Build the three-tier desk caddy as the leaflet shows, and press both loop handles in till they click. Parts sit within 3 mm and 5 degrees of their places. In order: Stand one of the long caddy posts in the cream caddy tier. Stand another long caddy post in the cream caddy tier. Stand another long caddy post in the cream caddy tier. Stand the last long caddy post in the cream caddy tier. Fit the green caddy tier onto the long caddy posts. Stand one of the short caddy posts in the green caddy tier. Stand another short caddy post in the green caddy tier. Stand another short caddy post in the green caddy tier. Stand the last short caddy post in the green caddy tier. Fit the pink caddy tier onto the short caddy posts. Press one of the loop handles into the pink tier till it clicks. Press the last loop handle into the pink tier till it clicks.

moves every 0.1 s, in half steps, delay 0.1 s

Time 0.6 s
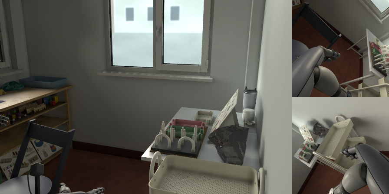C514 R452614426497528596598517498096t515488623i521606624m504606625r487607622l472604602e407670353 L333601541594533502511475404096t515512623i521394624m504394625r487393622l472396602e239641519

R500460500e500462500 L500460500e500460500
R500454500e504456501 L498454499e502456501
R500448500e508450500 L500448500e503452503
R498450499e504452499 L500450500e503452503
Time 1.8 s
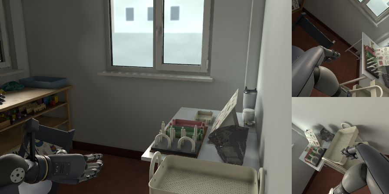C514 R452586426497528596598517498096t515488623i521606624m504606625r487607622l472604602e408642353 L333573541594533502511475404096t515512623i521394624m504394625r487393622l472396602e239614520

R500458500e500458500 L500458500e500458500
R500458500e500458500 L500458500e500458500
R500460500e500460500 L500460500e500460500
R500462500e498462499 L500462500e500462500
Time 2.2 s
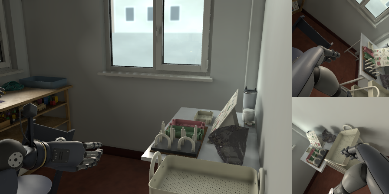C514 R452577426497528596598517498096t515488623i521606624m504606625r487607622l472604602e408633353 L333564541594533502510475404096t515512623i521394624m504394625r487393622l472396602e239605520

R500458500e502458501 L500458500e502460501
R498458499e500460500 L500458500e500460500
R498460499e498460501 L500460500e498460499
R500460500e498460501 L500460500e498460499
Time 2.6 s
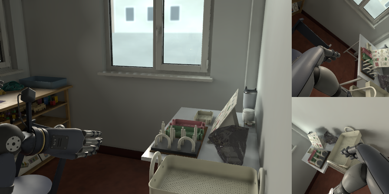C514 R452568426497528596598517498096t515488623i521606624m504606625r487607622l472604602e408625353 L333555541594533502510475404096t515512623i521394624m504394625r487393622l472396602e239596520

R500458500e500458500 L498458499e500458500
R500456500e502458501 L500458500e500458500
R500458500e500458500 L500458500e500458500
R500460500e498460499 L500460500e498460499
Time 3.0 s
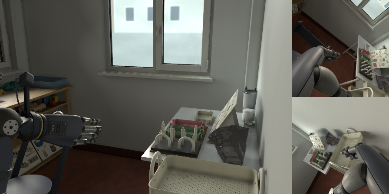C514 R452560426497528596598517498096t515488623i521606624m504606625r487607622l472604602e408616353 L333546541594533502511475404096t515512623i521394624m504394625r487393622l472396602e239587520

R500460500e498460499 L500460500e500460500
R500458500e500458500 L500458500e500458500
R500458500e500458500 L500458500e500458500
R500458500e500458500 L500458500e500458500
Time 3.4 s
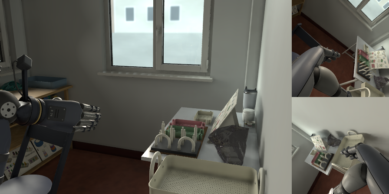C514 R452551426497528596598517498096t515488623i521606624m504606625r487607622l472604602e408607353 L333537541594533502511475404096t515512623i521394624m504394625r487393622l472396602e239578519

R500458500e500458500 L498458499e500458500
R500462500e498462501 L498460499e498460499
R500468500e491468502 L500468500e497466497
R498476499e489474501 L500478500e495474496
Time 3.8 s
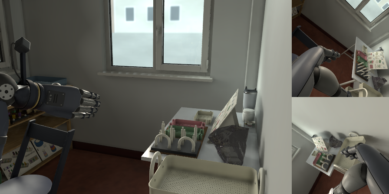C514 R452542426497528596598517498096t515488623i521606624m504606625r487607622l472604602e408598353 L333528541594533502511475404096t515512623i521394624m504394625r487393622l472396602e239569519

R498484499e494484500 L500486500e497484497
hold
hold
hold
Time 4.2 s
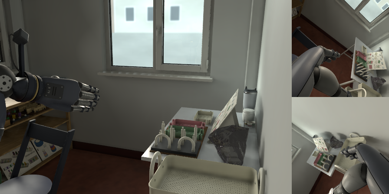C514 R451538426497528596598517498096t515488623i521606624m504606625r487607622l472604602e406594353 L333525541594533502511475404096t515512623i521394624m504394625r487393622l472396602e238566519

hold
hold
B502500498
B509500493
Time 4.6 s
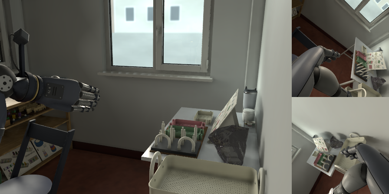C514 R452538426497528596598517498096t515488623i521606624m504606625r487607622l472604602e406594353 L333525541594533502511475404096t515512623i521394624m504394625r487393622l472396602e239566519

B519500485
B530499477
R506502508 L508504509 B540499469
B549498463
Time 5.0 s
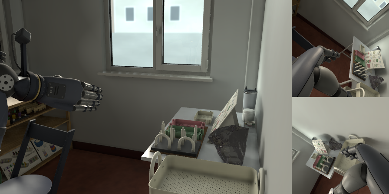C514 R455538426501528596598517494096t515488623i521606624m504606625r487607622l472604602e407594356 L341525546595533498507475403096t515512623i521394624m504394625r487393622l472396602e246566528

B556498458
B561497454
R502502499 B565497451
B567497449
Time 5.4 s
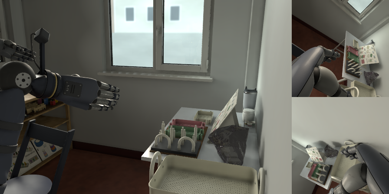C514 R467538429513528595597517482096t515488623i521606624m504606625r487607622l472604602e411594365 L369525562594533486495475403096t515512623i521394624m504394625r487393622l472396602e273566556

B568497449
B566497449
B563497452
B558497456
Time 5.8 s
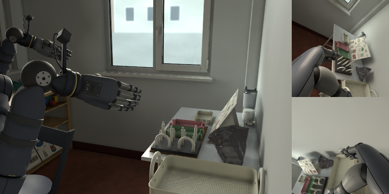C514 R482539430528528592593517467096t515488623i521606624m504606625r487607622l472604602e416594375 L406525577590533472480475405096t515512623i521394624m504394625r487393622l472396602e309565585

R499498498 B551498462
B543498469
B533499475
B523499483
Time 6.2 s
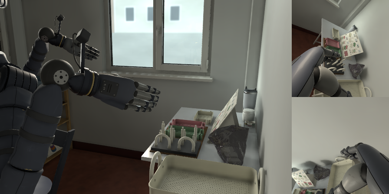C514 R495539429538528588588517456096t515488623i521606624m504606625r487607622l472604602e422594382 L436526584586533461469474409096t515512623i521394624m504394625r487393622l472396602e341565604

R494498498 L490496497 B512499492
L490496497 B505499497
B503499501
B507499503
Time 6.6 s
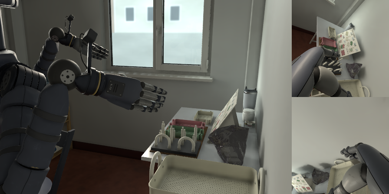C514 R498539429541528587587518453096t515488623i521606624m504606625r487607622l472604602e424594385 L444525586585533459466475410096t515512623i521394624m504394625r487393622l472396602e350566608

B511500506
B516500509
B520500511
B524500513
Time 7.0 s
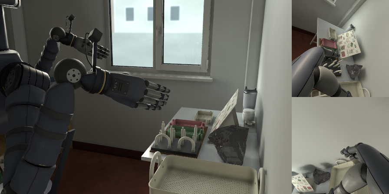C514 R501538434540528587587517454096t515488623i521606624m504606625r487607622l472604602e429594388 L446525589585533460467475409096t515512623i521394624m504394625r487393622l472396602e351566611

B527500517
B531500519
B535500521
B539501523
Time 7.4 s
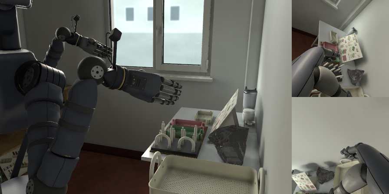C514 R511538446537528589589517458096t515488623i521606624m504606625r487607622l472604602e441594399 L450525600587533463470475408096t515512623i521394624m504394625r487393622l472396602e355566618

B542501526
B545501526
B549501527
L499500502 B552502529
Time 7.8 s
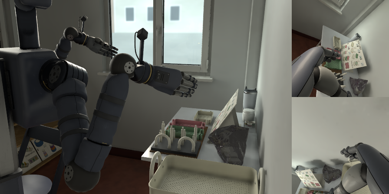C514 R527538468531528591591517464096t515488623i521606624m504606625r487607622l472604602e459594416 L455525618589533469476475406096t515512623i521394624m504394625r487393622l472396602e359565630

B555502530
R501500504 B557502530
B560502531
B563502533
